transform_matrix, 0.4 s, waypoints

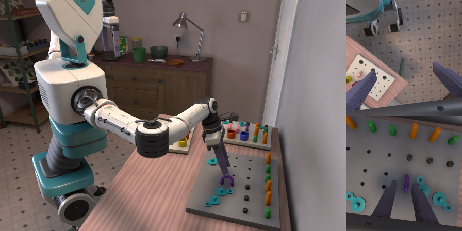R 435 -503 898, 22 -26 -94, -77 -64 0, 34. L 309 208 1214, 0 0 -100, 0 100 0, 128. Camera -212 -1112 1555, 50 74 -45, 83 -56 0
right matrix: 0.601 -0.770 0.216 0.435 -0.725 -0.639 -0.257 -0.503 0.336 -0.002 -0.942 0.898; gripper: 0.034
left matrix: -1.000 -0.001 0.000 0.309 -0.001 1.000 -0.004 0.208 0.000 -0.004 -1.000 1.214; gripper: 0.128

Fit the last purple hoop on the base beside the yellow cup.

right matrix: 0.599 -0.770 0.218 0.435 -0.724 -0.638 -0.264 -0.516 0.342 0.000 -0.940 0.898
left matrix: -1.000 -0.007 0.000 0.309 -0.007 1.000 -0.003 0.209 0.000 -0.003 -1.000 1.214
